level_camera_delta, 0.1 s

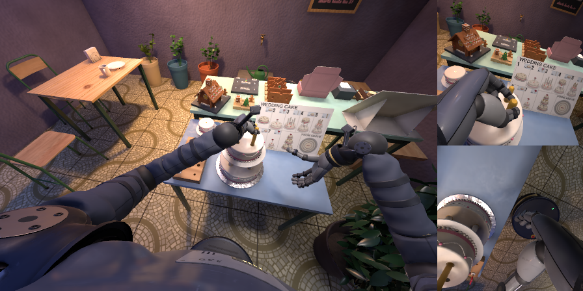R 272 480 288, -80 48 36, 40 88 -27, 96, tips 15 -28 114, 21 121 114, 4 122 116, -13 122 112, -29 118 91. L 151 422 416, 75 64 17, 22 0 -97, 4, tips 15 -32 124, 16 -58 126, 7 -45 65, -10 -42 57, -22 -41 52. Base. Head 13 52. Camera 785, 0 78 62, 100 0 0

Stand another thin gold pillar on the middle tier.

R500500500t500500500i500499500r500500500 L500520500500500500496t501492498i501507498m500501500r500500500l500500500 B500500500
